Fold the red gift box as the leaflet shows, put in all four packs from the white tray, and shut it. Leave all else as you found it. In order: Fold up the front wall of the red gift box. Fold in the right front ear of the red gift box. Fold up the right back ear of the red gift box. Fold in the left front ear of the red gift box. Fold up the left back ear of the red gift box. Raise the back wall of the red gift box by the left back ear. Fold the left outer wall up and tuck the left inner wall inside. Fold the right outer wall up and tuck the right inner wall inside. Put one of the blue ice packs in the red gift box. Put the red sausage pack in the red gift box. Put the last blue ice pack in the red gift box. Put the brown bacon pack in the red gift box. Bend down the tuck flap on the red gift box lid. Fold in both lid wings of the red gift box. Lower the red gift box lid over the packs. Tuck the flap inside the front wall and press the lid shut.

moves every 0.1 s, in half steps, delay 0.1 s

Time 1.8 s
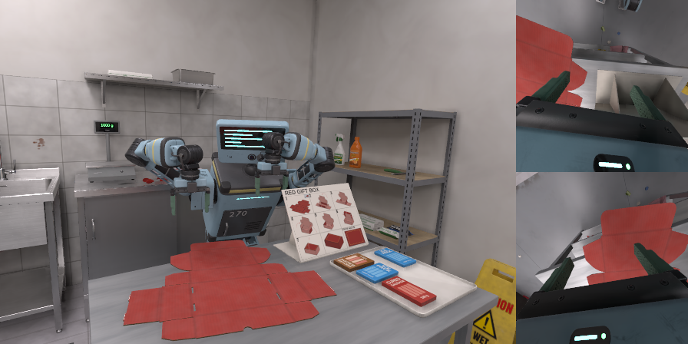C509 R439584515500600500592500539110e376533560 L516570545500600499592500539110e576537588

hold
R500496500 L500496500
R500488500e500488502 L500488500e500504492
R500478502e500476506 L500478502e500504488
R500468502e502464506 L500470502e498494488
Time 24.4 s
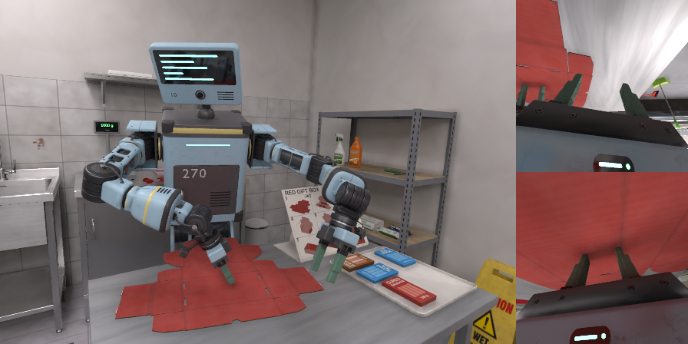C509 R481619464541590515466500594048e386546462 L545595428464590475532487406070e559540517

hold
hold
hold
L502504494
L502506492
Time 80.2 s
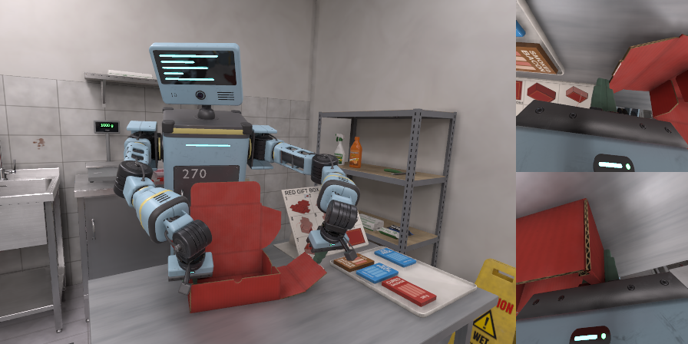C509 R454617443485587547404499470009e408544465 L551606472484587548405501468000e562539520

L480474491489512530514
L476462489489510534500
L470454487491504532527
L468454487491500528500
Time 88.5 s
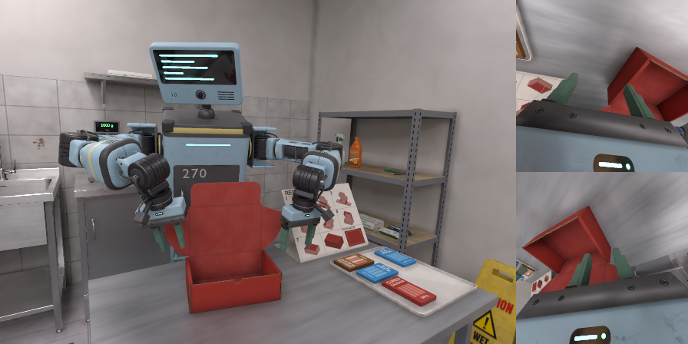C509 R445580432522594525403523500039e369521461 L535590460491599512416499446087e567527524

R454426501549562463500e409516530 L619520527498424490500e542504559
R458426511557564461496e405522538 L619524531498418490500e538506559
R460430519561564462500e401524547 L617528531500418492500e533508555
R459432531559558464500e398522557 L615528531498418492500e527508549
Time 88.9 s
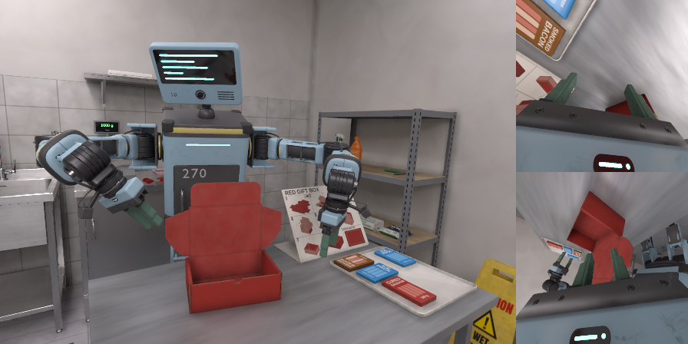C509 R435564431559573534424538552031e349524468 L561594466493599507457503410087e577528537

R457434547557546467500e402516566 L615526531498418490500e521506545
R456442565553536469500e408512574 L615526531498420490500e515508536
R458452579551526473500 L611528531498424492500e511510528
R464462575543518477500 L595524524498434492500e508508518
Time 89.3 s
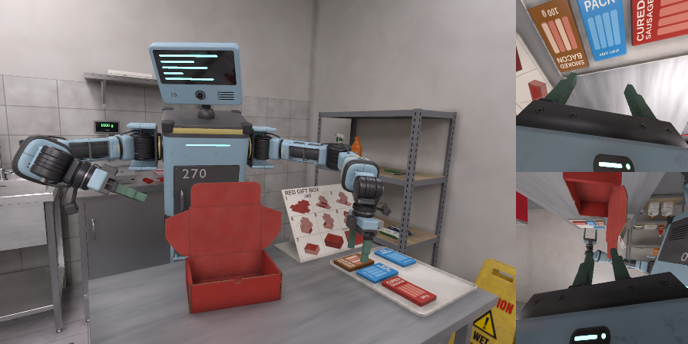C509 R426550440586540531458522588031e328528482 L585600472496600502517503401087e581529546

R472474559532514483500 L575520522500450494500e504506510
R483484536520508491500 L546512511500468496500
L522504505
R500502502 L504502500
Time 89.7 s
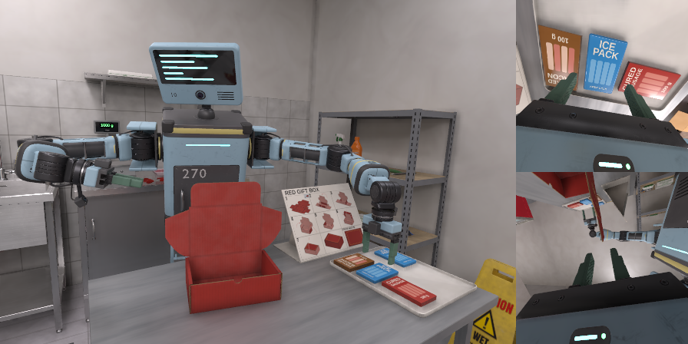C509 R419543453594522528471504596031e316528495 L602603477499600500553500415087e582531549

R500502500
hold
hold
hold
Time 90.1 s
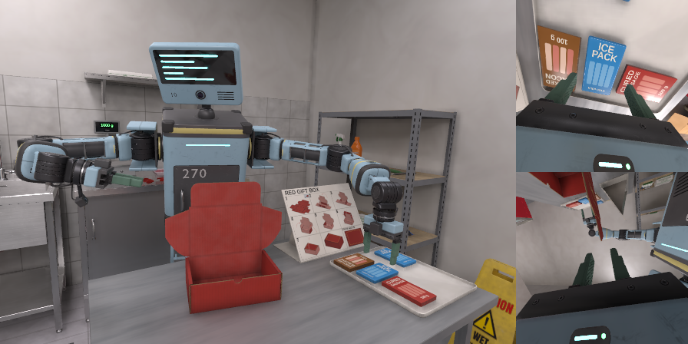C509 R419543454594521528471503595031e316528495 L602604477500600500554500416087e582531549

R500500502 L498500500
hold
hold
hold
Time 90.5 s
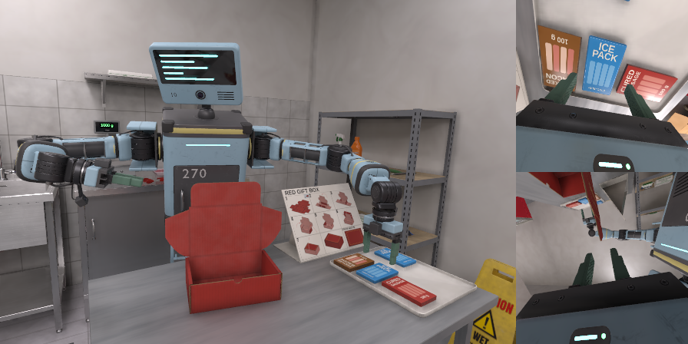C509 R419543454594521528470504595031e316528495 L602604477500600500554500416087e582531549

L502520502500500500493
L502540504
L502552504
L502552502
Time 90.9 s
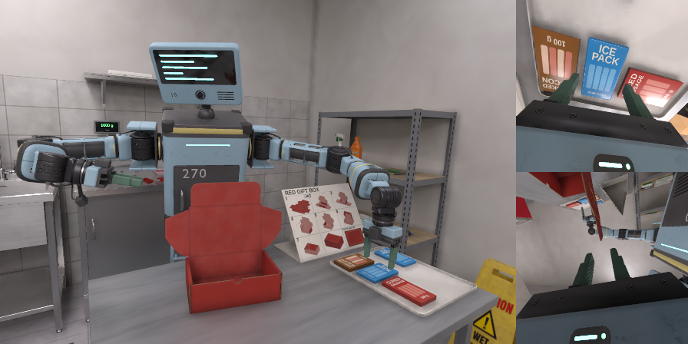C509 R419543454594521528470504595031e316528495 L603609478500600500554500416080e582533549

R500500500500500498500 L500546500
L500532500
L498520502
L498518504500502500491
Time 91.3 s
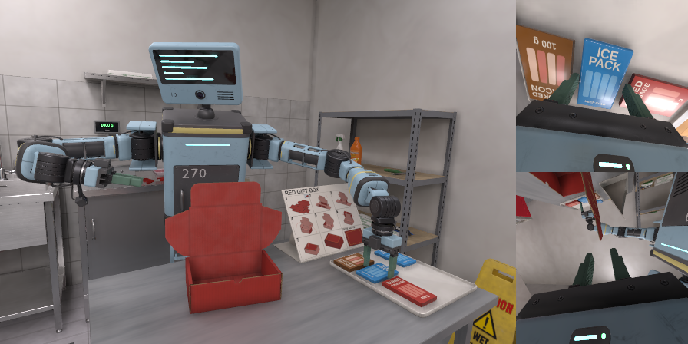C509 R419543454594520528471504595031e316528495 L603615477500600500554500416080e581536547

hold
hold
hold
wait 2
L500502502
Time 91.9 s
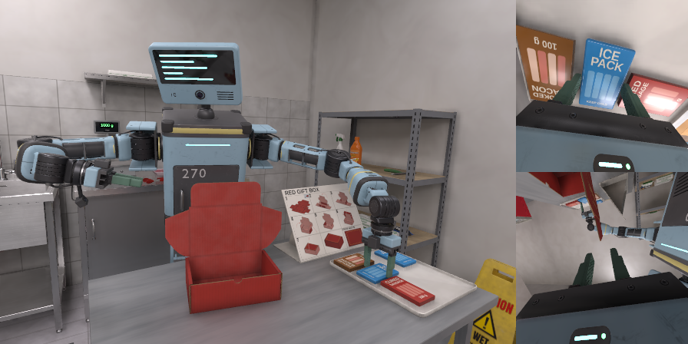C509 R419543454594520528471504595031e316528495 L603615478500600499553499415073e581537547

L502484502500498500500
L510460508500488500500
L518446518498474500505
R498500502 L531462535496450500500e517476536
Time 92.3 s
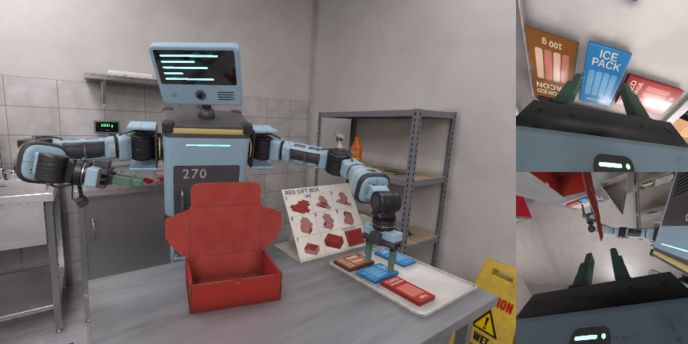C509 R419543454594520528471504595031e316528495 L604610479501600499558499419071e582535549

L547482547496428502507e515482546
L555492553498418502500
L557492555498416502503
L555492555496416502500
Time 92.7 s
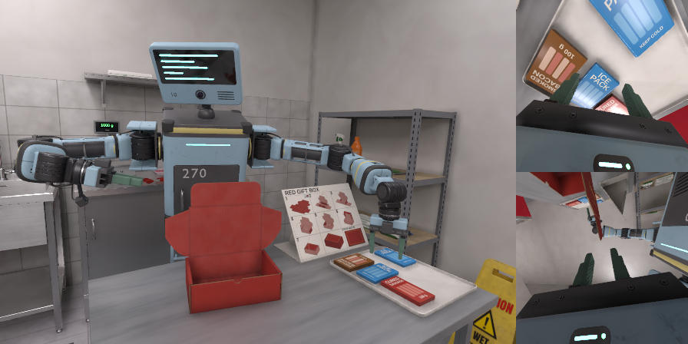C509 R419543454594520528471504595031e316528496 L614606489501600497591498459081e585531558

L557490557496416502504
L555492555496416502500
L553494553498418500500
L547494547498430500500
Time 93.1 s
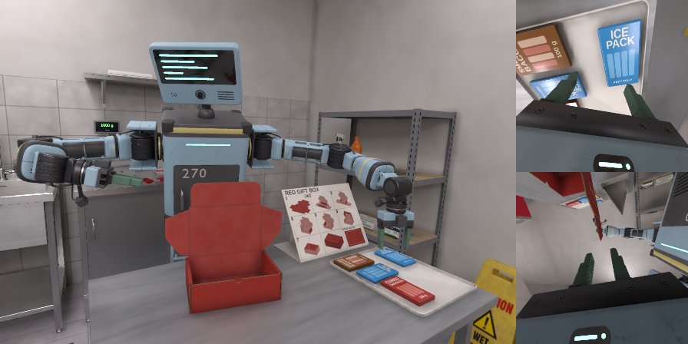C509 R419543454594520528471504595031e316528495 L625604501502600494598499520085e587531568

L537494537498446502500e504490518
L520496519498470502500
L506498506500490500500
hold
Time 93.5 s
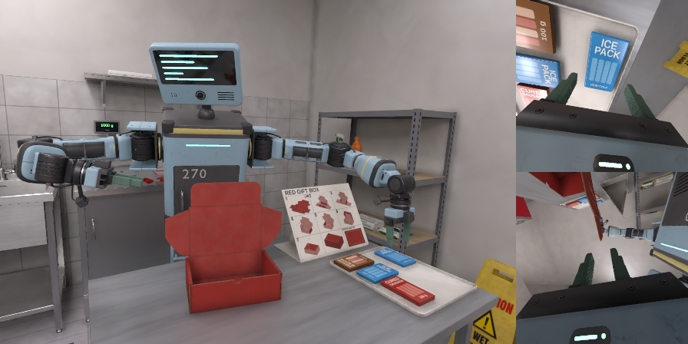C509 R419543454594520528471504595031e316529495 L632603507503600493586501551085e588529572

L500502500
L500504500502500500478
L500516502504500502500
L498530506506500504460
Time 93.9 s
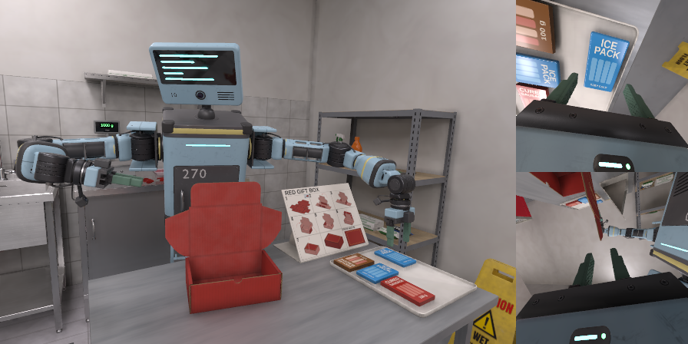C509 R419543454594520528471504595031e316528495 L632603507503600495586500551076e588529572

L498546508508498504471
L498552508508498504500
L498544506
L498528502
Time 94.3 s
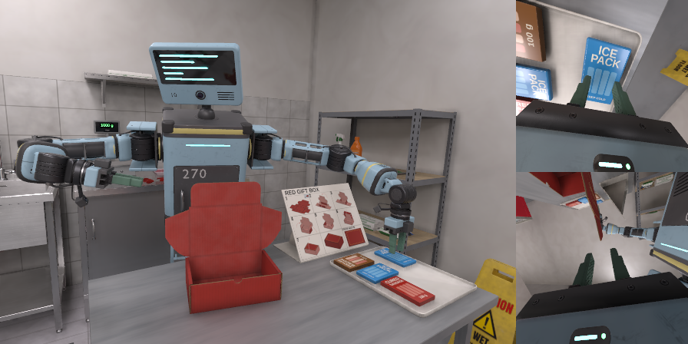C509 R419543454594520528471504595031e316528495 L631613509500600500585500552040e587533567

L500514500
hold
hold
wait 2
L500504500
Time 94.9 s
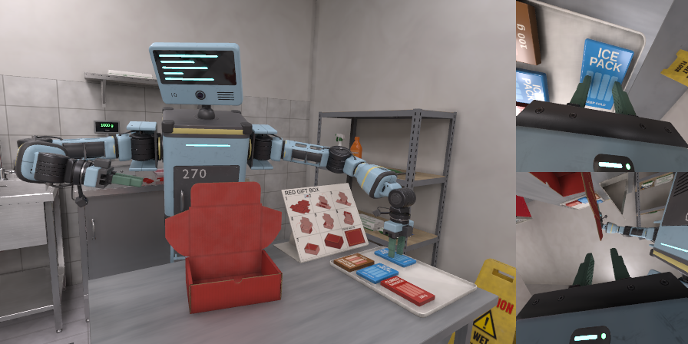C509 R419543454594520528471504595031e316528495 L631615509500600500585500552040e587534566

L500506500
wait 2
L494504496
L488504494
L484502490
L484502492
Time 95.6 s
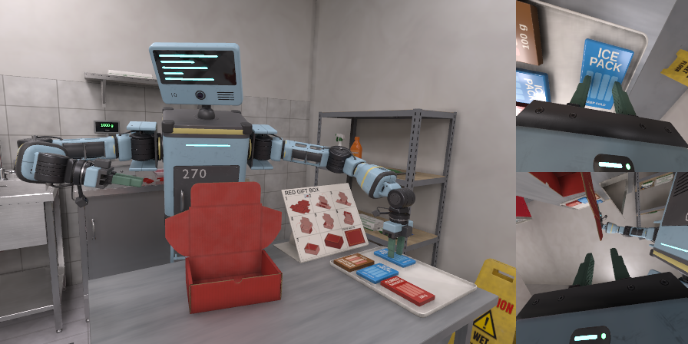C509 R419543454594520528471504595031e316528495 L630615508501600500585499552040e587534566

L484502492
L486502492
L490502494
L496500498
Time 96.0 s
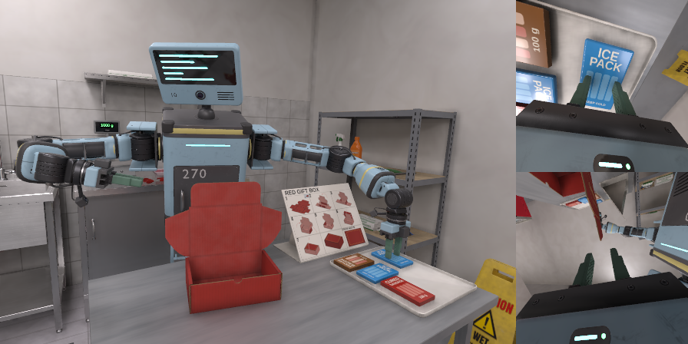C509 R419543454594520528470504595031e316528495 L627615507501600500585500552040e587534566

L500492500
L504480502500500502516
L504474502
L502476502500500500532
